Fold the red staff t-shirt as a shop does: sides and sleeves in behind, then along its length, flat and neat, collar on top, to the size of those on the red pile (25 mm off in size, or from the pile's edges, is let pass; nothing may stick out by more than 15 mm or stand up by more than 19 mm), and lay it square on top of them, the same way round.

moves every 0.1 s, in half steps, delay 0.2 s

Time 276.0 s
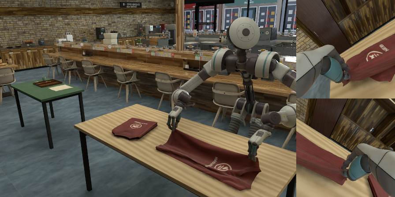C517 R540695678488599488429483431000t523550653i531567655m504558653e565671816 L645695570488599488571517569000t522455654i531437655m506435654e783638620

R500500500498500501500
hold
hold
hold
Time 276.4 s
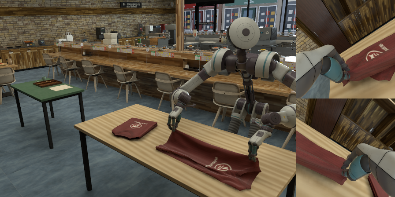C517 R540695679488598488429482432000t523550653i531567655m504558653e565671817 L645695571488599488571517569000t522455654i531437655m506435654e783638620

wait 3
R499498498 L500498500
R495494496502500499500 L497494495
R491490494 L492490491
R487484487502500499500 L486484485501500497500
R482478483502500496500 L481478481502500496500
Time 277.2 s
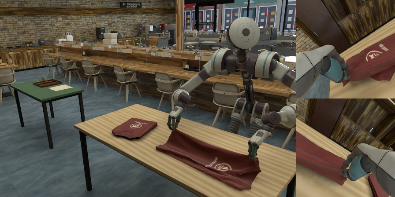C517 R539694678488599488429483431000t523550653i531567655m504558653e565671816 L644694570488599488571517569000t522455654i531437655m506435654e783639620

R477470479504500495500 L478470476503500498500
R475464476504500495500 L474464474504500495500
R471460471504500495500 L469458470504500495500
R466454470506500494500 L465454465506500494500
